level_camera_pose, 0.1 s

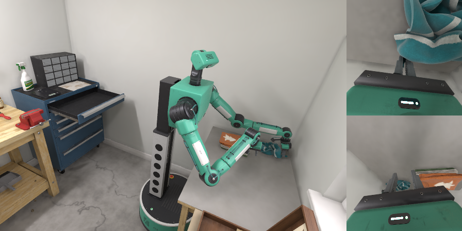R 632 770 1001, 38 89 26, -84 22 50, 40. L 1008 901 1182, 22 97 -10, 41 0 91, 8. Base. Camera 1740, 5 47 88, 99 -10 0
R658693500538589526416522550040 L752725545522597490541500591008 B500500500

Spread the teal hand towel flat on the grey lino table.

L751723545523597489541501591006
